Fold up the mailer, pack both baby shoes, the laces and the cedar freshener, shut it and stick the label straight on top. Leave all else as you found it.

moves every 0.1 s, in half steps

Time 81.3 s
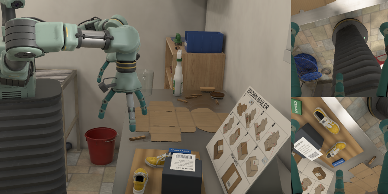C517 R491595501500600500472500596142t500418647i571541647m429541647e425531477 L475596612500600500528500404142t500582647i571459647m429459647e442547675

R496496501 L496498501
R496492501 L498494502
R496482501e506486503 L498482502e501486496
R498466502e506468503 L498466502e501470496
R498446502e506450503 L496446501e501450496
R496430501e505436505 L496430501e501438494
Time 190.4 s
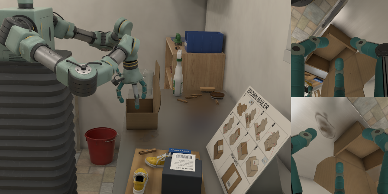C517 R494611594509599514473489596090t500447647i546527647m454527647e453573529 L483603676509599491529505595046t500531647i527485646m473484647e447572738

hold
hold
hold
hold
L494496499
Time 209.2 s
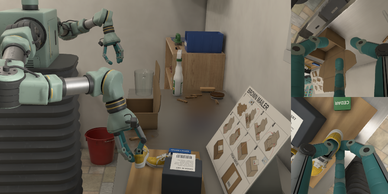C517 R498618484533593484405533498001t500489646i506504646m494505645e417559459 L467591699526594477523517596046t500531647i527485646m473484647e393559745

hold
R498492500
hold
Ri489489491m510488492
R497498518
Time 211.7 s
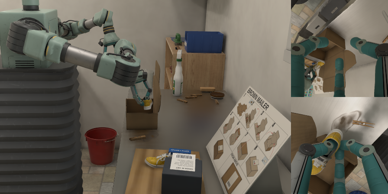C517 R504616606533593486406532491002t500488646i506503646m494504645e487568541 L467591700526594477523517596046t500531647i527485646m473484647e393558745

R505502644502498498500e490520646
R502510620e482526623
R500518597
R500536567
R502556539
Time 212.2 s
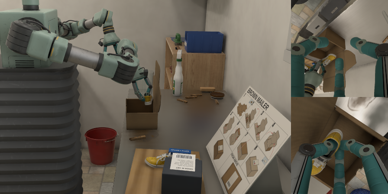C517 R504619627533593487406532491002t500488646i506503646m493504645e484572564 L467591700526594477523517596046t500531647i527485646m473484647e393558745

R502576514t500515492i492489493
R502588502
R502588498
R500584498
R502570498
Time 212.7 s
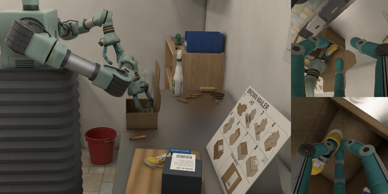C517 R505637629533593487406532491002t500488646i506503646m493504645e477585567 L467591700526594477523517596046t500531647i527485646m473484647e393558745

R500556498
R503536496
R501520496
Ri493489493m506488494
hold
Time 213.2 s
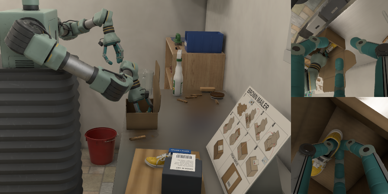C517 R506644629533593487406532491001t500488646i506503646m493504645e475589567 L467591700526594477523517596046t500531647i527485646m473484647e393558745

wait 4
R496496497
hold
hold
hold
Rt500512494i494493496m506493496
Rt500504498i498497499m502497499
Rt500499500i501500500m499500500
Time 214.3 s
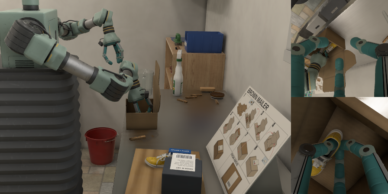C517 R506643629533593487406532491002t500488646i506504646m493504646e475589567 L467591700526594477523517596046t500531647i527485646m473484647e393558745

Rt500498500i502501500m498500500
Rt500497500i503501500m497501500
Rt500497500i504502500m496502500
Rt500490499i512506500m488506500
Ri510506500
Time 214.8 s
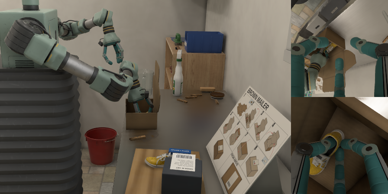C517 R506643629533593487406532491013t500482647i511506646m489507646e475589567 L467591700526594477523517596046t500531647i527485646m473484647e393558745

Rt500496500m492504501
Ri504503501
R499494496e497504506
R499486496
R496470497
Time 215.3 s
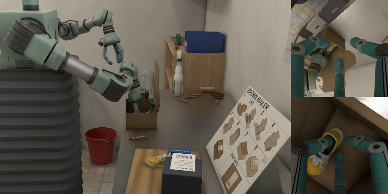C517 R506643629533593487406532491029t500478647i519511647m481511647e474590567 L467591700526594477523517596046t500531647i527485646m473484647e393558745

R496438497
R497404493
R492380473504508501500
R485374441508518501500
R483400394516540502500
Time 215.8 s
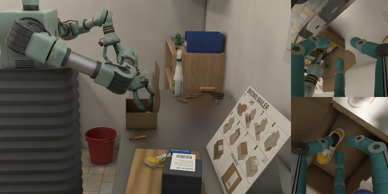C517 R505627626533594488406533494029t500478647i519511647m481511647e481580563 L467591700526594477523517596046t500531647i527485646m473484647e393558745

R485432354521560505500
R497466330527580508500e515462332
R506484323531592511500
R518494327531598511500
R525496334529602510500
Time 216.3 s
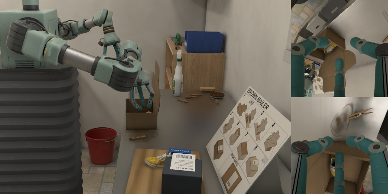C517 R505618596523597491414525545029t500478647i519511647m481511647e485570532 L467591700526594477523517596046t500531647i527485646m473484647e393558745

R532498341527602512500e460490359
R540496342522604513500e455490370
R548498339520604513500
R555498334516602515500
R560498329514596514500
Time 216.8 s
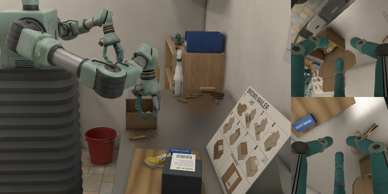C517 R513618566509599495463508593029t500478647i519511647m481511647e476567506 L467591700526594477523517596046t500531647i527485646m473484647e393558745

R564496330510588514500
R563496337509570509500
R559496351505552507500e474492460
R549498374501530504500
R539498401500516502500
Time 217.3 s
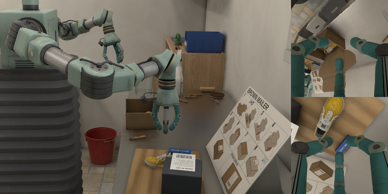C517 R525618538500600498507502600029t500478647i519511647m481511647e470564494 L467591700526594477523517596046t500531647i527485646m473484647e393559745

R524498435
hold
hold
hold
hold
hold
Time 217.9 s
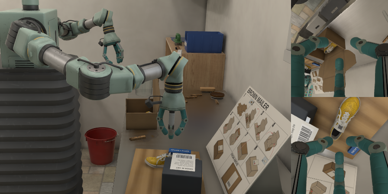C517 R529618527500600498511502599029t500478647i519511647m481511647e469564492 L467591700526594477523517596046t500531647i527485646m473484647e393558745

hold
hold
R498498500
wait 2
R518514515
R537530526502498500500
R536550528
R524562518
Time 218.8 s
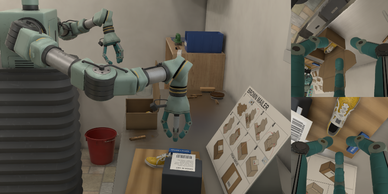C517 R534623531499600499511501599029t500478647i519511647m481511647e472566497 L467591700526594477523517596046t500531647i527485646m473484647e393558745

R507570505
R500572500
R496568497
R496562499500500498500
R498554500
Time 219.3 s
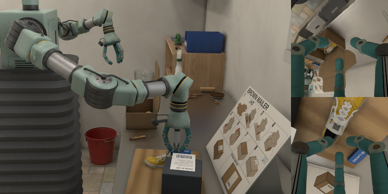C517 R535636531499600499510501599029t500478647i519511647m481511647e471574501 L467591700526594477523517596046t500531647i527485646m473484647e393558745

R498544500
R498528500
hold
R496504497t500499500
R496500497
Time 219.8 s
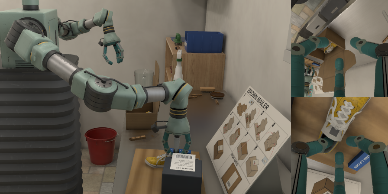C517 R535642531500600499511501599028t500478646i519511647m481511647e471577503 L467591700526594477523517596046t500531647i527485646m473484647e393558745

hold
hold
Ri495497500m505498500
hold
Rm505497500
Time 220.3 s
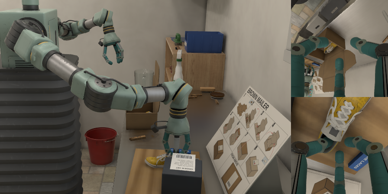C517 R535642531500600498511502599023t500478646i516509647m484509647e471577502 L467591700526594477523517596046t500531647i527485646m473484647e393558745

Ri495497500m505497500
Ri495497500m505497500
Ri495497500m505497500
Ri495497499m505497499
Ri495497499m505497499
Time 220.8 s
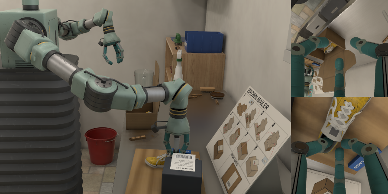C517 R535642531500600498511502599013t500478646i509505647m491505647e471577502 L467591700526594477523517596046t500531647i527485646m473484647e393558745

Ri495497500m505497500
Ri496498500
Rm502499500
Rt500504499i496498497m505498497
Rt500508497i490495493m510495493
Rt500512495i485492489m515492489
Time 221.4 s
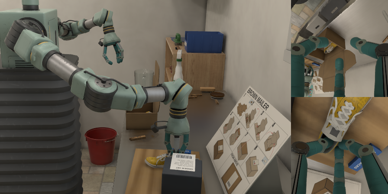C517 R535642531500600498511502599006t500480646i506502646m494502646e471577502 L467591700526594477523517596046t500531647i527485646m473484647e393558745

Rt500511495m515493489
R498498500t500509496i485493490m515494490
R498488498
R497468493
R497438491i485494491
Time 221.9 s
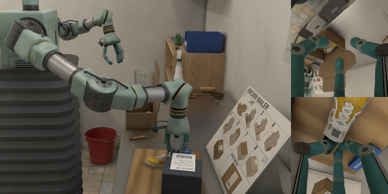C517 R535641531500600499511501599002t500483645i506501645m495500645e471576502 L467591700526594477523517596046t500531647i527485646m473484647e393558745

R497404493
R499380496
R498366498
R498384500
R496422499
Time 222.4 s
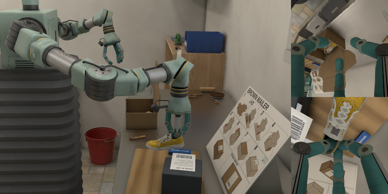C517 R535620530500600499511501599002t500484645i506501645m495500645e472565498 L467591700526594477523517596046t500531647i527485646m473484647e393558745

R496462499
hold
hold
hold
R485498534500506500500
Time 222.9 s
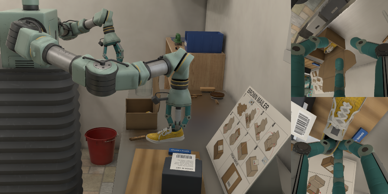C517 R535616530500600499510501599002t500484645i506500645m495500645e473563497 L467591700526594477523517596046t500531647i527485646m473484647e393558745

R473498573500512500500
R459498615500528500500
R449496640500546500500
R445496654500566500500
R442496657500578500500
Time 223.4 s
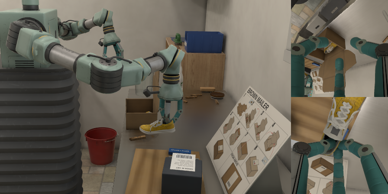C517 R528616550500600499531501595002t500484645i506500645m495500645e476561503 L467591700526594477523517596046t500531647i527485646m473484647e393558745

R443498655502586500500e541488575
R443498649502590500500
R444498647502592500500
R446496646500594500500
R445496650500592500500
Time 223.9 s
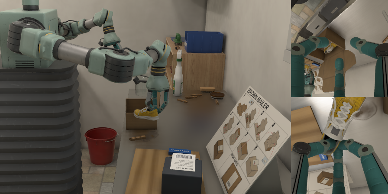C517 R517616580499600499579501562002t500484645i506500645m495500645e484557518 L467591700526594477523517596046t500531647i527485646m473484647e393558745

R443496653500590500500
R442498657502582500500e528482625
R442498657502572500500e521486632
R443500651502552500500e512494635
R447504640500532500500e504498634
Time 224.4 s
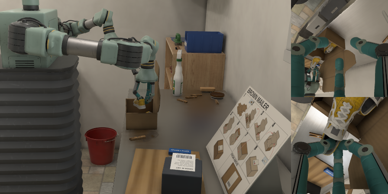C517 R507616608499600499599502517002t500484645i506500645m495500645e490553543 L467591700526594477523517596046t500531647i527485646m473484647e393558745

R454514619
R464526590
R478548555
R490568527
R499584508
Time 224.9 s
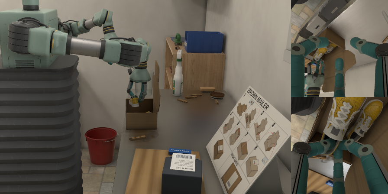C517 R499621628498600499600502507002t500484645i506500645m495500645e488556560 L467591700526594477523517596046t500531647i527485646m473484647e393558745

R500590498
R503586496
R503578496
R502562498
R500548498
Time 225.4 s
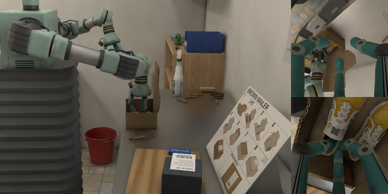C517 R500638629498600499600502507002t500484645i506500645m495500645e485568561 L467591700526594477523517596046t500531647i527485646m473484647e393558745

R500528498
hold
R498502498
hold
hold
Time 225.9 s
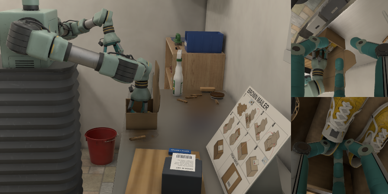C517 R501643629498600499600502507002t500484644i506501645m495500645e485571562 L467591700526594477523517596046t500531647i527485646m473484647e393558745

Rt500504498i492497496m508497496
Rt500499500i499500500m501500500
Rt500498500i501501500m499501500
Rt500497500i502501500m498501500
Rt500496500i503502499m497502499
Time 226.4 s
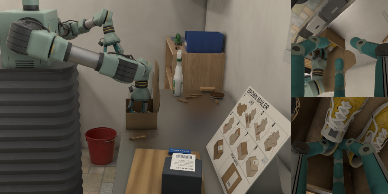C517 R501643629498600499600502507007t500482644i508502646m493501645e485571562 L467591700526594477523517596046t500531647i527485646m473484647e393558745

hold
Rt500496501
hold
R498492498
R498482498t500498500
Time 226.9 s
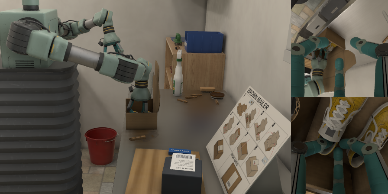C517 R501643629498600499600502507012t500478645i510503645m491502645e485571562 L467591700526594477523517596046t500531647i527485646m473484647e393558745

R496456497i501500500
R494426497
R492400497t500501501i507505501m493505501
R492386497t500502501i507506501m493506501e517430492
R492400497t500504501m493506501
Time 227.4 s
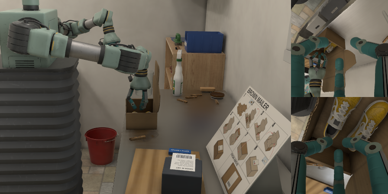C517 R500630629499600499600501507019t500477646i514506645m486506645e487562560 L467591700526594477523517596046t500531647i527485646m473484647e393558745

R494434497t500503501i503503501m496504501
Ri501502501
hold
hold
hold
R497488455502498500500t500495500i504502500m496503500
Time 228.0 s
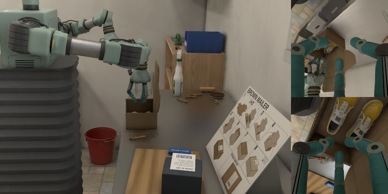C517 R500622629498600499600502507023t500480647i517510647m483509646e488557560 L467591700526594477523517596046t500531647i527485646m473484647e393558745

R498480407502492500500t500487500i511507500m489507500
R513480356502468498500t500481500i517510500m483510500
R529484330500440498500e492512347
R548492325500414498500t500491500
R562496329500400500500
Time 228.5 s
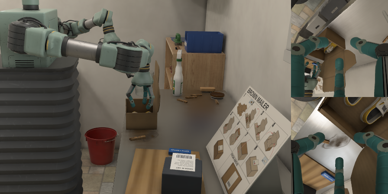C517 R504620605499600500595500532061t500461647i533519647m467519646e488557536 L467591700526594477523517596046t500531647i527485646m473484647e393558745

R574498339500392500500
R584498345500390500500
R592498346500390498500
R600498343500392498500e467534434
R604502342500404498500
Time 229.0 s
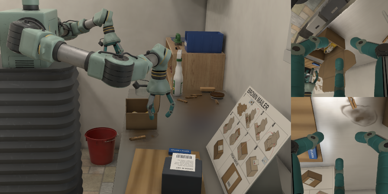C517 R519619578499600501556500583064t500460647i534520647m465520646e482562515 L467591700526594477523517596046t500531647i527485646m473484647e393558745

R604506348498420498500
R588514368498446498500
R570520397
R544518436
hold
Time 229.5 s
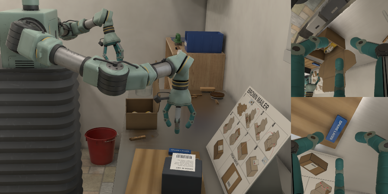C517 R538622551500600501516499599064t500460647i534520647m465520646e479566511 L467591700526594477523517596046t500531647i527485646m473484647e393558745

R506502489
R499498496500498500500
hold
hold
hold
